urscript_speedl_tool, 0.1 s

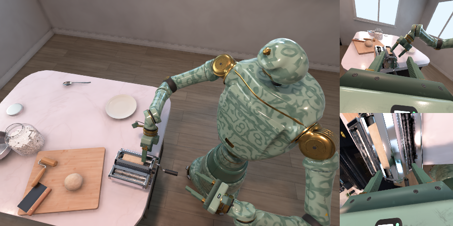R -98 898 398, -15 86 -49, 23 51 83, 80. L 104 772 230, -82 6 58, 58 1 82, 60. Camera 1017, 1 81 59, 100 -2 0

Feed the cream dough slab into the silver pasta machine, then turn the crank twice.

speedl(in_tool([-0.036, 0.015, 0.031, 0.77, -0.25, 0.00]), a=5) # right
rq_move(69) # right
speedl(in_tool([-0.191, 0.064, 0.154, 0.32, -0.03, -0.06]), a=5) # left
rq_move(117) # left
